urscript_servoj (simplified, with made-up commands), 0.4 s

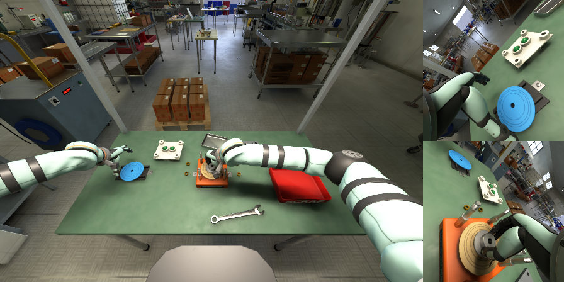R joints 65 37 -73 105 59 -70 68, 463 -3 76, 0 -1 -100, 78 62 -1, 26, tips 13 20 104, 18 59 105, 3 58 104. L joints 37 85 -54 111 61 -50 68, 470 379 85, -1 0 -100, -100 0 1, 81, tips 12 23 96, 18 -102 96, 4 -103 97. Torso joints 291. Base. Head 0 42. Camera 117 1 600, 69 0 -73, 0 -100 0
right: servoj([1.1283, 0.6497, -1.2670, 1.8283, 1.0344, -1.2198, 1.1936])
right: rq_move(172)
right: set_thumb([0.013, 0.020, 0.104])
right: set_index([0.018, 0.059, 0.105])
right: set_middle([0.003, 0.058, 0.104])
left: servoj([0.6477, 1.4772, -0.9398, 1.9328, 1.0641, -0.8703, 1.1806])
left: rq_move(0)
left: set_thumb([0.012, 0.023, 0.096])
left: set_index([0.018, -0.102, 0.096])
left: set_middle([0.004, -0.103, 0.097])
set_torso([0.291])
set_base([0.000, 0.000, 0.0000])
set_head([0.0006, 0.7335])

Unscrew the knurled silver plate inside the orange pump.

right: servoj([1.2230, 0.6858, -1.3263, 1.6191, 1.6926, -0.8838, -0.0361])
right: rq_move(219)
right: set_thumb([0.015, 0.042, 0.097])
right: set_index([0.017, 0.043, 0.100])
right: set_middle([0.004, 0.053, 0.103])
left: servoj([0.6468, 1.4784, -0.9394, 1.9342, 1.0634, -0.8701, 1.1814])
left: set_thumb([0.013, 0.024, 0.095])
set_base([0.000, 0.000, -0.0001])
